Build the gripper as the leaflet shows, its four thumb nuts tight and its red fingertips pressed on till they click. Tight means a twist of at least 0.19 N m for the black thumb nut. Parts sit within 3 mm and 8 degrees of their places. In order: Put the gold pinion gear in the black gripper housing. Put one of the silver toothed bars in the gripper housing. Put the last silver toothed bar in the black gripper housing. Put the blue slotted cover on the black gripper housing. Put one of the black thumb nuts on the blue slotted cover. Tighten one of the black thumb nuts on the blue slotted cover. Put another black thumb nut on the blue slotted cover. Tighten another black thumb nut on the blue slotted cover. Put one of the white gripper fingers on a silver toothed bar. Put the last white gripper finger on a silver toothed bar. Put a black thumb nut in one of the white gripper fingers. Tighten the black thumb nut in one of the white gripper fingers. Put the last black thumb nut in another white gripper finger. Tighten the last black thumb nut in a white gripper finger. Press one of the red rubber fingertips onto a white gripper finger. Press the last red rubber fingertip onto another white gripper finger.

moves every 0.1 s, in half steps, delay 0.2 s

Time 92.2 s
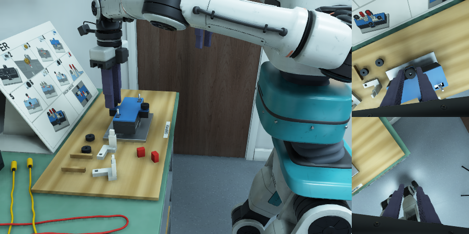C527 R526568521500600500574500567032e575521575 L459597459500600500521500598031e499517397

L500500500500390500500
L500500500500392500500
L500500500500392500500e505486508
L500500500500390500500
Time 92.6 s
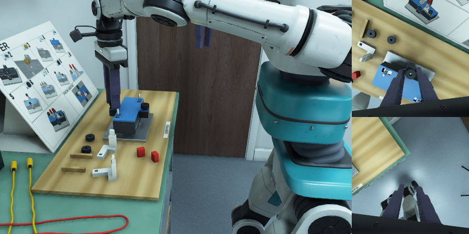C527 R526568521500600500574500567032e574521575 L459597459500600500441500580031e500515398

L500498500500390500500
L500500500500398500469
L500500500500438500500
L500500500500480500500
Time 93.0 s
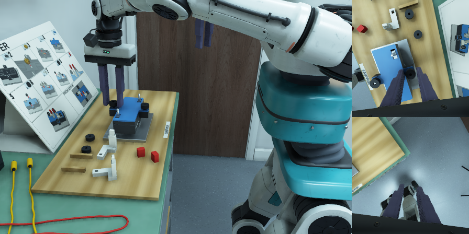C527 R526568521500600500574500567032e574521575 L459597459500600500400500510031e501513399

hold
L500500500500500500500
hold
hold
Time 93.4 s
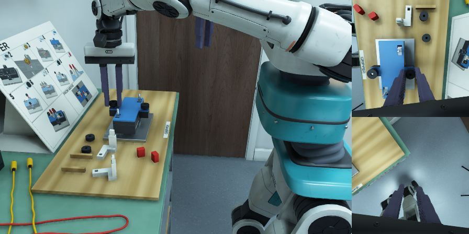C527 R526568521500600500574500567032e574521575 L459597459500600500400500492023e501512400

hold
L500500500500546500500
L500500500500594500500
L500500500500608500500
L500500500500610500500
L500500500500610500500
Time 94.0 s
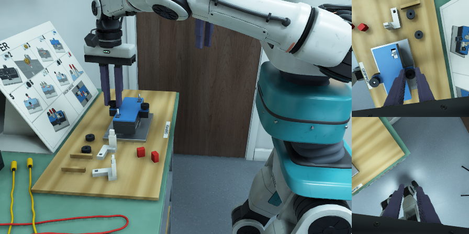C527 R526568521500600500574500567032e575521575 L459597459500600500404500527023e501513399

L500500500500610500500
L500500500499610498500
L500500500499608498500
L502500499500608500500e499502498
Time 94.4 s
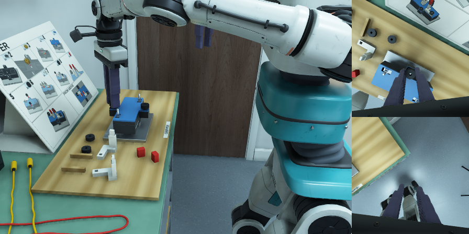C527 R526568521500600500574500567032e575521575 L459597459500600500456500590023e500516398

L502500499500610500500
L502500499498610501500
L502500499500610500500
L502502499500610500500
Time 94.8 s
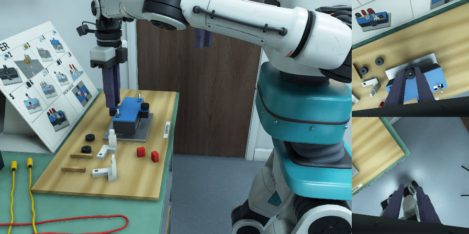C527 R526568522500600500574500567032e575521575 L459597459500600500538500593023e500517397

L502502499500610500500
L501502497499610498500
L501502497498610501500
L499502498498608501500
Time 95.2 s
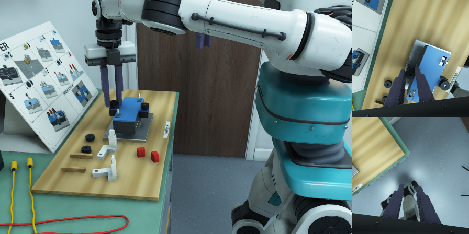C527 R526568521500600500574500567032e574521575 L459597459500600501595500533023e499520396

L499502498499608498500
L499502498499610498500
L499502498500610500500
L499502498500610500500
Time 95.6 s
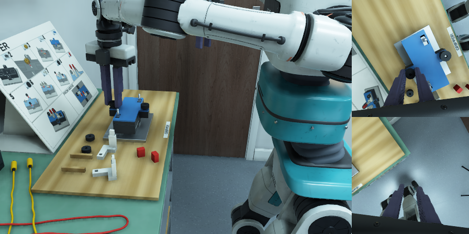C527 R526568521500600500574500567032e574521575 L459597459500600500587500451023e499522396

L499502498498610501500
L499502498498608501500e499500503
L499502498498608501500
L500502500498610501500
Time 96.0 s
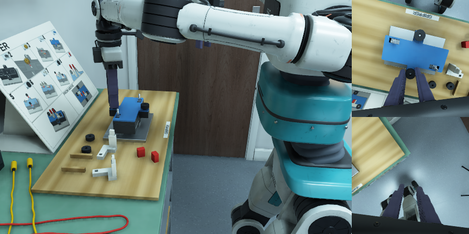C527 R526568521500600500574500567032e574521575 L459597459500600501521501402023e498523395

L500502500497602499510
L500502500497562499508
L500502500500522500500
hold
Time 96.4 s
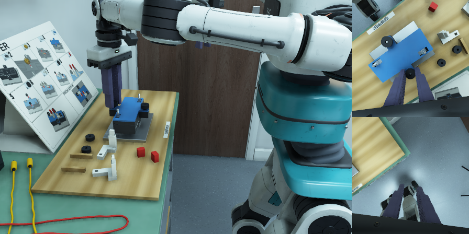C527 R526568521500600500574500567032e575521575 L459597459500600500443500418023e498524396

L500500500500492500500
L500498500498452501500
L500498500498410501500
L501500502501394502500
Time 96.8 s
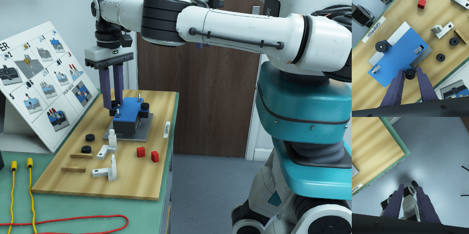C527 R526568521500600500574500567032e575521575 L459597459501600500437501422031e498524395

L498500501501392502500
L500500500502390499500
L500500500502390499500e501490502
L500500500500390500500
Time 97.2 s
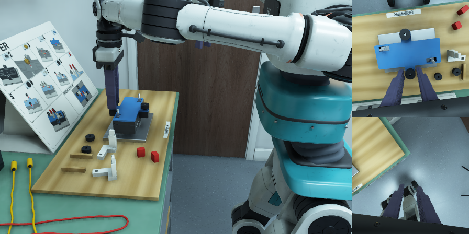C527 R526568521500600500574500567032e575521575 L459597459499600500507500400031e498523396

L500498500500390500500
L500500500500390500500
L500500500501390502500
L500500500501392502500
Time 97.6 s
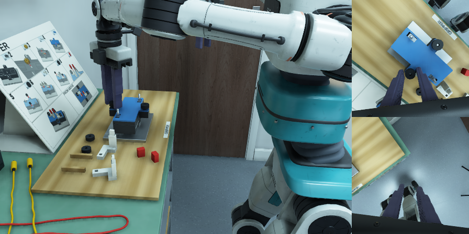C527 R526568521500600500574500567032e575521575 L459597459500600500580500440031e499522396

L500500500500392500500
L500500500500390500500e503488505
L500500500500390500500
L500500500501390502500
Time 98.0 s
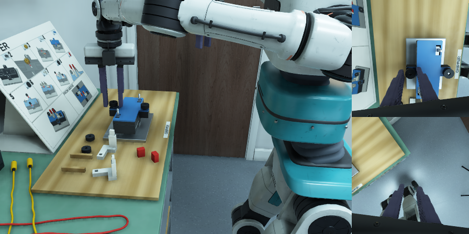C527 R526568521500600500574500567032e575521575 L459597459500600500598500519031e499521397

L500500500501390502500
L500498500500392500500
L500500500500392500500
L500500500500390500500
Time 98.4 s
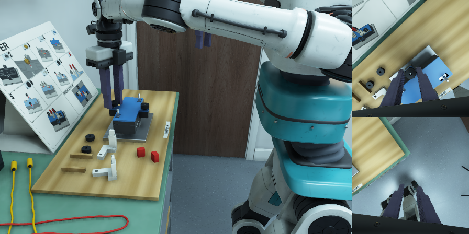C527 R526568521500600500574500567032e575521575 L459597459500600500550500587031e499518397

L500500500500390500500
L500500500501392502500e503484505
L500500500501392502500
L500500500500390500500
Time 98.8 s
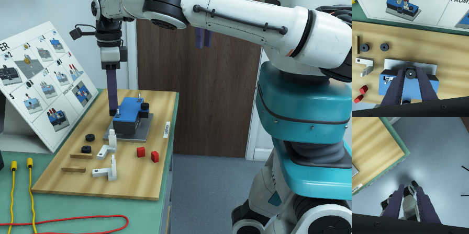C527 R526568521500600500574500567032e575521575 L459597459500600500469500595031e500517398

L500500500500390500500
L500500500500390500500
L501500502500398500469
L500500500500438500500
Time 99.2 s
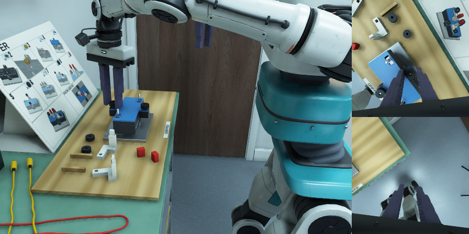C527 R526568521500600500574500567032e575521575 L458597459500600500408500540031e501514399

L500500500500480500500
hold
hold
hold
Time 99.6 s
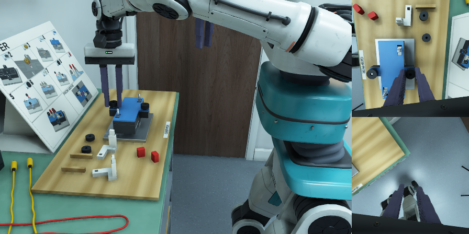C527 R526568521500600500574500567032e575521575 L459597459500600500400500492023e501512400

L500500500500546500500
L500500500500594500500
L500500500500608500500
L500500500500610500500
L500500500499610498500
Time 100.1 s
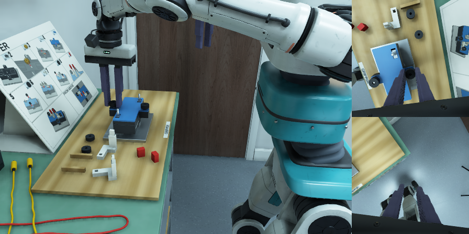C527 R526568521500600500574500567032e575521575 L459597459500600500404500527023e501513399

L500500500499610498500
L500500500500610500500e498504497
L500500500500608500500
L500500500500608500500
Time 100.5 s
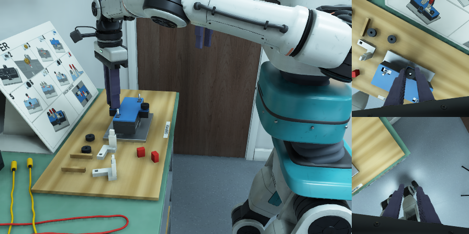C527 R526568521500600500574500567032e575521575 L459597459500600500456500590023e500516398

L500500500500610500500
L500500500500610500500
L500500500500610500500
L500500500500610500500
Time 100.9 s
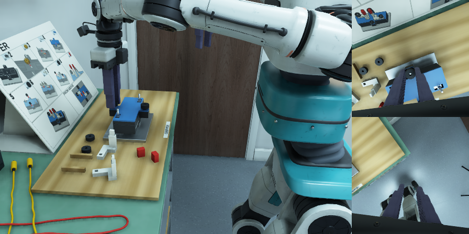C527 R526568521500600500574500567032e575520575 L459597459500600500538500592023e499518397

L500500500500610500500
L500500500498610501500
L500500500498608501500
L500500500500608500500
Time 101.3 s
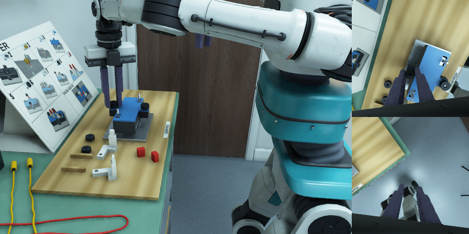C527 R526568521500600500574500567032e575520575 L459597459500600500595500533023e499520396

L500500500500610500500
L500500500500610500500
L500500500499610498500
L500500500499610498500
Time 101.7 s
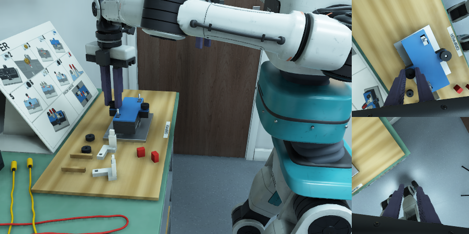C527 R526568521500600500574500567032e575520575 L459597459500600500587500451023e498522396

L500500500500610500500
L500500500500610500500e502496499
L500500500498610501500
L500500500498610501500
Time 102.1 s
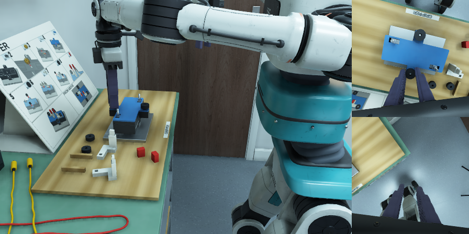C527 R526568521500600500574500567032e575520575 L459597459500600500521500402023e498524396

L500500500500602500510
L500500500500562500508
hold
hold
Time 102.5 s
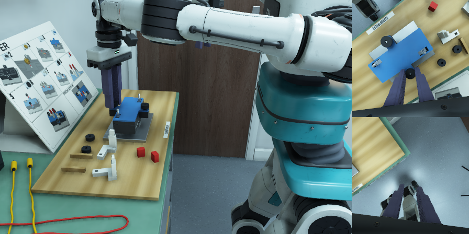C527 R526568521500600500574500567032e574521575 L459597459500600500443500418023e498524395

L500500500500492500500
L500500500500454500500
L500500500500412500500
L500500500500394500500
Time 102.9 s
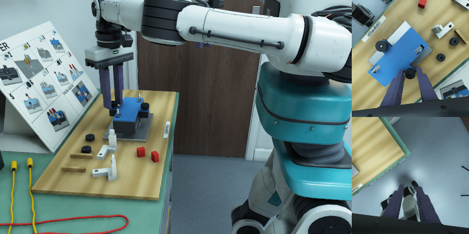C527 R526568521500600500574500567032e574521575 L459597459500600500437500422031e498524395

L500500500500390500500
L500500500500390500500
L500500500500390500500
L500500500500390500500
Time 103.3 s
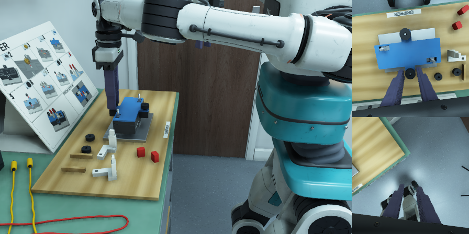C527 R526568521500600500574500567032e574521575 L459597459500600500508500400031e498523396

L500500500500392500500
L500500500501392502500
L500500500501390502500e502484499
L500500500502390499500
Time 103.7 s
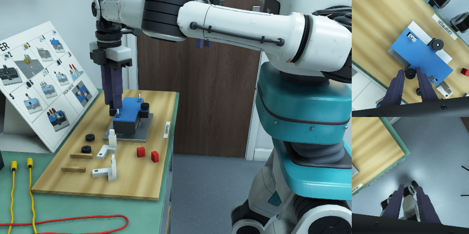C527 R526568521500600500574500567032e574521575 L459597459500600500580499439031e499523396

L500500500500390500500
L500500500500390500500
L500500500501392502500
L500500500501392502500
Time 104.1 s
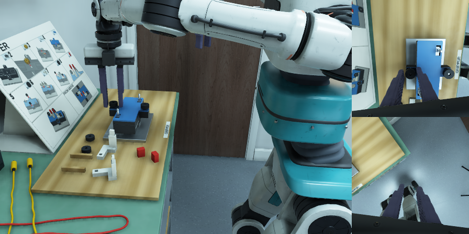C527 R526568521500600500574500567032e575521575 L459597459500600500598500520031e499520397

L500500500500390500500
L500500500500390500500
L500500500500390500500
L500500500500390500500
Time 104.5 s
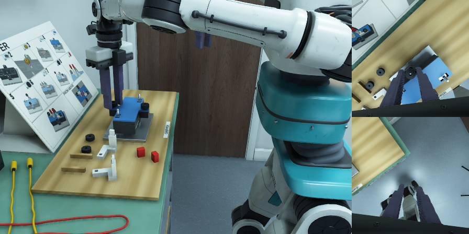C527 R526568521500600500574500567032e575521575 L459597459500600500550500586031e499519397

L500500500500392500500
L500500500500392500500e505486504
L500498500501390502500
L500498500500390500500
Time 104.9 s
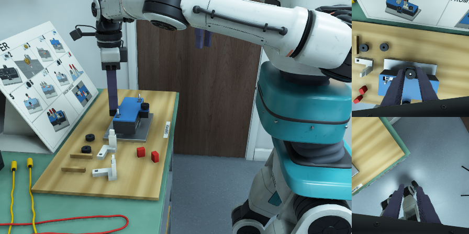C527 R526568521500600500574500567032e575521575 L459597459500600500469500595031e500517398

L500500500500390500500
L500500500500390500500
L502500499500400500469
L500500500500438500500
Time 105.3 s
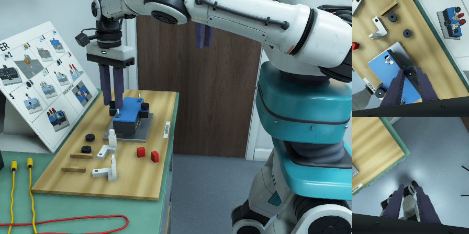C527 R526568521500600500574500567032e575521575 L459597459500600500408500539031e501514399

hold
L500500500500498500500
hold
hold
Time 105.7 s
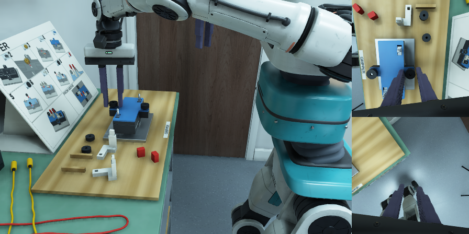C527 R526568521500600500574500567032e575521575 L459597459500600500400500492023e501513400

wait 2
L500500500500546500500
L500500500500594500500
L500500500500608500500
L500502500500608500500
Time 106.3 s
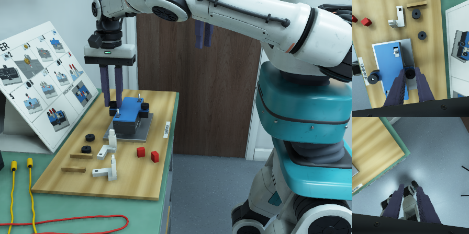C527 R526568521500600500574500567032e575521575 L459597459500600500401500517023e501513399

L500502500500610500500
L500502500500610500500e497506499
L500502500500610500500
L500502500498610501500
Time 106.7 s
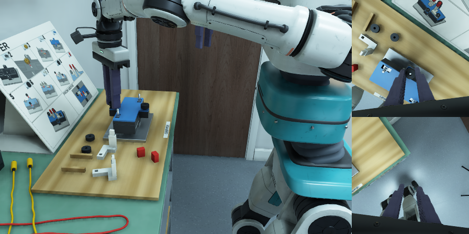C527 R526568521500600500574500567032e575521575 L459597459500600500447500585023e500516398

L500502500498610501500
L500502500499610498500
L500502500499608498500
L500502500500608500500
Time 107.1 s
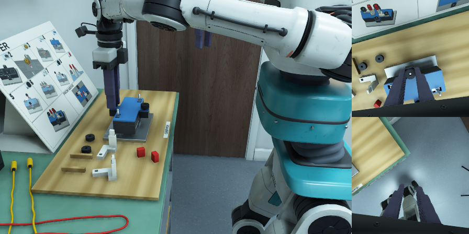C527 R526568521500600500574500567032e575521575 L459597459500600500528500596023e499518397

L500502500500610500500
L500502500500610500500
L500502500500610500500
L500502500500610500500
